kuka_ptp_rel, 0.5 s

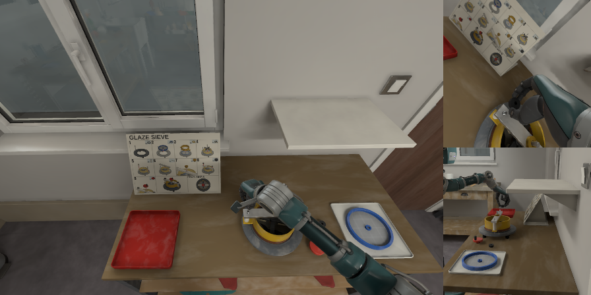R joints 15 39 -37 114 22 -67 31, 483 -117 178, 0 0 -100, 97 26 0, 23, tips 15 28 124, 23 66 125, 6 66 126, -10 42 56, -22 42 51. Torso joints 857. Base. Camera 133 -8 821, 71 -3 -71, -4 -100 0

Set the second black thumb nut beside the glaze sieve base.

PTP_REL {A1 5.42, A2 -13.33, A3 -1.97, A4 -24.65, A5 -9.60, A6 8.87, A7 2.77}
GRIP(7.5)
SET_thumb({thumb_x 0.2, thumb_y 4.3, thumb_z -1.1})
SET_index({index_x -0.4, index_y -3.1, index_z -1.1})
SET_middle({middle_x 0.2, middle_y -1.4, middle_z -0.5})
